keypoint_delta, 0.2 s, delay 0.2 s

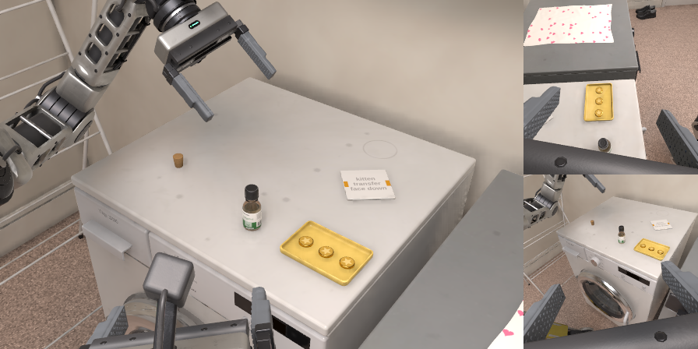R -63 382 328, 0 41 91, 99 -13 6, 110. L -36 393 748, 62 61 -49, -73 23 -65, 110. Camera 667, 0 59 81, 100 0 0

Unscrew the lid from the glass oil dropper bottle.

R500500500 L535510474457526518488509465
